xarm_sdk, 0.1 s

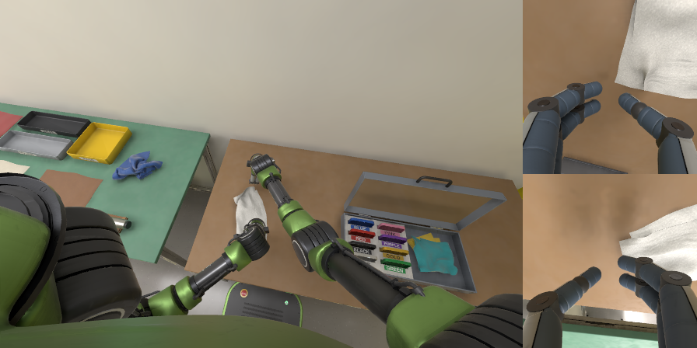R 607 152 922, 3 20 -98, -98 -21 -7, 19, tips 0 -18 146, 12 17 147, -12 18 147. L 319 55 923, 0 -15 -99, 95 30 -5, 19, tips 0 19 145, 12 -17 147, -12 -17 147. Base. Camera 101 15 1784, 52 10 -85, 19 -98 0
right.set_servo_cartesian([606.7, 151.9, 921.8, -175.9, 10.9, -77.3])
right.set_gripper_position(127)
right.move_thumb(0.0, -18.5, 145.7)
right.move_index(11.5, 17.3, 146.9)
right.move_middle(-11.5, 17.5, 147.0)
left.set_servo_cartesian([318.9, 54.8, 922.7, -177.2, 8.1, 107.8])
left.set_gripper_position(126)
left.move_thumb(0.0, 18.6, 145.5)
left.move_index(11.5, -17.1, 146.7)
left.move_middle(-11.5, -17.4, 146.8)
base.move(0.0, 0.0, 0.0)

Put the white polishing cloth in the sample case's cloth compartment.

right.set_servo_cartesian([604.8, 143.5, 934.5, -176.0, 10.9, -77.3])
right.set_gripper_position(126)
right.move_thumb(0.0, -18.4, 145.7)
right.move_index(11.5, 17.8, 146.8)
right.move_middle(-11.5, 17.4, 147.0)
left.set_servo_cartesian([318.3, 63.0, 934.5, -177.0, 8.0, 107.7])
left.set_gripper_position(124)
left.move_thumb(0.0, 18.8, 145.7)
left.move_index(11.5, -17.2, 146.8)
left.move_middle(-11.5, -17.4, 147.0)
base.move(0.0, -0.2, 0.0)
